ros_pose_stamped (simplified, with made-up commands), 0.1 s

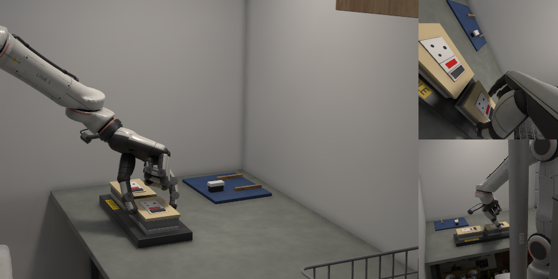R 523 91 932, 5 -47 -88, 100 9 1, 53, tips 21 17 176, 22 118 178, 9 64 89, -14 61 79, -31 60 72. Camera 165 -1480 1485, 29 93 -24, 95 -30 1
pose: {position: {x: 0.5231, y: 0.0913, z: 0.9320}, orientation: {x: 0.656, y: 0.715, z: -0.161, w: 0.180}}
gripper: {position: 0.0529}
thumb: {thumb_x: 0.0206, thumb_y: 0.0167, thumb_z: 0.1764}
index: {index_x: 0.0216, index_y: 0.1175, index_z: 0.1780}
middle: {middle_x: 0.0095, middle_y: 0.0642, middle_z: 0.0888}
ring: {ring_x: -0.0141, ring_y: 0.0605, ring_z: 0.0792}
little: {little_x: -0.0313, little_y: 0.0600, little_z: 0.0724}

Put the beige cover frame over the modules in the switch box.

pose: {position: {x: 0.5230, y: 0.0918, z: 0.9311}, orientation: {x: 0.656, y: 0.715, z: -0.161, w: 0.179}}
gripper: {position: 0.0534}
thumb: {thumb_x: 0.0203, thumb_y: 0.0151, thumb_z: 0.1764}
index: {index_x: 0.0212, index_y: 0.1185, index_z: 0.1779}
middle: {middle_x: 0.0095, middle_y: 0.0642, middle_z: 0.0887}
ring: {ring_x: -0.0143, ring_y: 0.0609, ring_z: 0.0788}
little: {little_x: -0.0308, little_y: 0.0599, little_z: 0.0724}
